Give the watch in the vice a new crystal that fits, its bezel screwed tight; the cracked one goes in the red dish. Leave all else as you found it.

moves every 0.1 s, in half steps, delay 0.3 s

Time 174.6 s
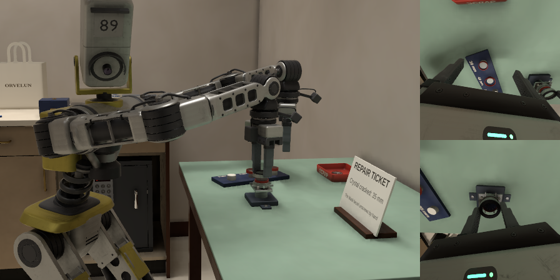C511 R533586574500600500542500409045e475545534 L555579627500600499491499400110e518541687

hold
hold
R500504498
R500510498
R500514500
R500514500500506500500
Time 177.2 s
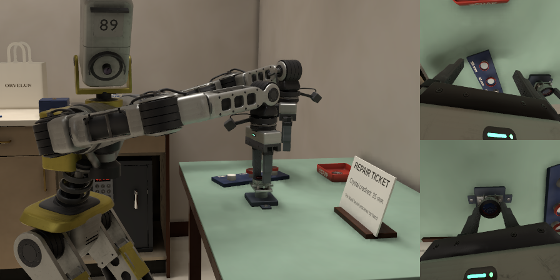C511 R533589574500600500475500597045e474542533 L555579627500600500491500400110e518541687

R500500498500610500500
R500500498500610500500
R500498498500612500500e496482504
R500498498500612500500
R500496498500610500500
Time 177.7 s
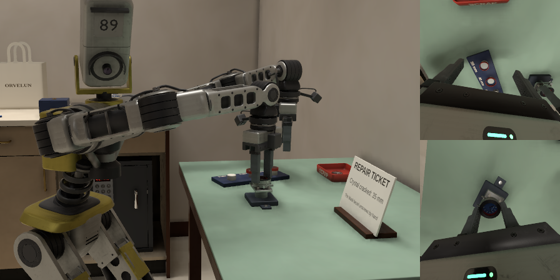C511 R533589574500600500569500572045e473539534 L555579627500600500491500400110e518541687

R500496498500610500500
R500496498500610500500
R500494498500602500500
R500494498500566500500
hold
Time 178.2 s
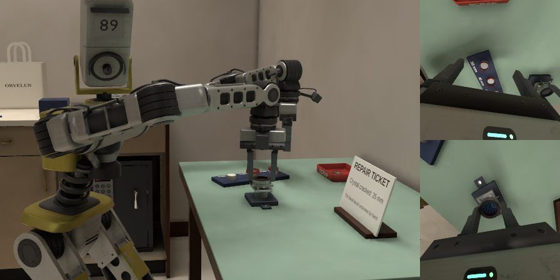C511 R533589574500600500597500477045e472536534 L555579627500600500491500400110e518541687

hold
hold
R500494498500500500510
R500494498500500500508
hold
hold
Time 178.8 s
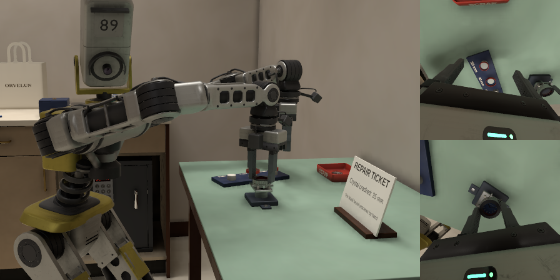C511 R533589574500600500581500442045e472534535 L555579627500600500491500400110e518541687

R500500502500474500500
R500502502500432500500
R500502500500404500500
R500502500500394500500
R500502500500392500500
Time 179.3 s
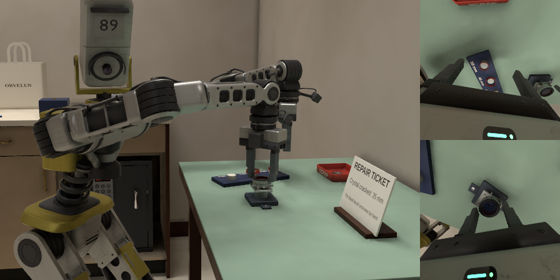C511 R533588574500600500585500447053e472534535 L555579627500600500491500400110e518541687

R500504500498394500500
R500502500500394500500
R500502500500392500500
R500500500500392500500
R500500500500392500500
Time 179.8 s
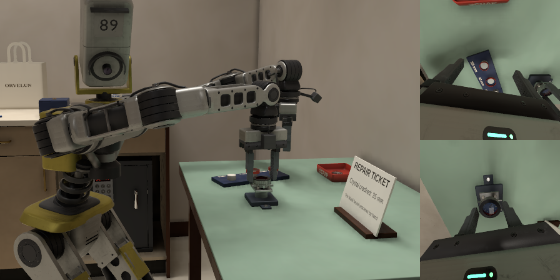C511 R533589574500600500592500539053e473538534 L555579627500600500491500400110e518541687

R500500500500394500500
R500500500500394500500
R500500500500392500500
R500500500500392500500
R500500500500392500500
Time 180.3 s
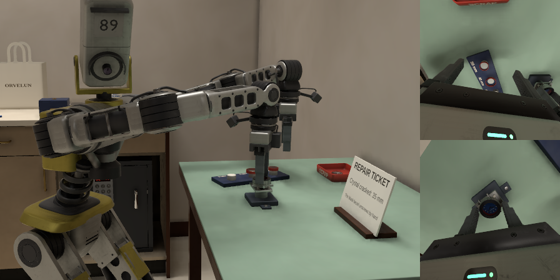C511 R533589574500600500517500599053e474541534 L555579627500600500491500400110e518541687

R500500500500394500500
R500500500500394500500
R500500500500392500500
R500500500500416500500
R500500500500460500500
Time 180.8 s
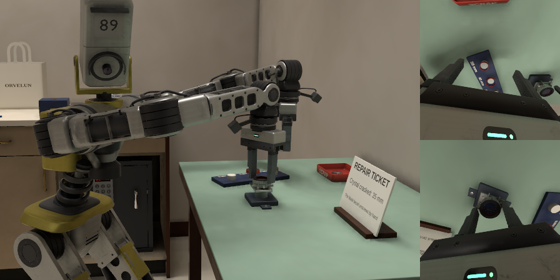C511 R533589574500600500426500567053e474543533 L555579627500600500491500400110e518541687

hold
hold
R500500500500500500460
R500500500500500500460
R500500500500500500460
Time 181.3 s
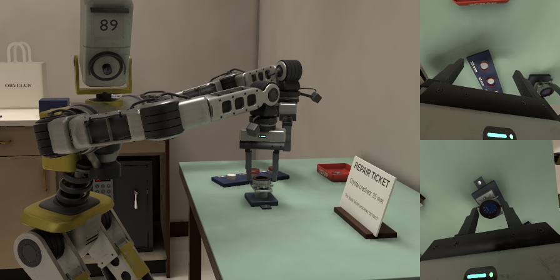C511 R533589574500600500401500515053e474544533 L555579627500600500491500400110e518541687

R500500500500500500490
R500500500500524500490
R500500500500564500490
R500500500500592500500
R500500500500602500500
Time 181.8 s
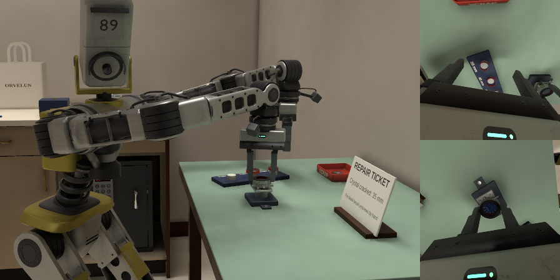C511 R533589574500600500401500515045e474544533 L555579627500600500491500400110e518541687

R500500500500602500500e496488500
R500500500500602500500
R500500500500602500500
R500500500500604500500 L500502500
R500500498500604500500
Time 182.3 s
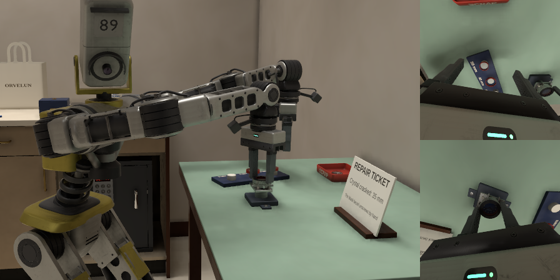C511 R533589574500600500441500581045e474542533 L555579627500600500491500400110e518541687

R500500498500602500500
R500500498500602500500
R500500498500604500500
R500500498500604500500
R500500498500602500500
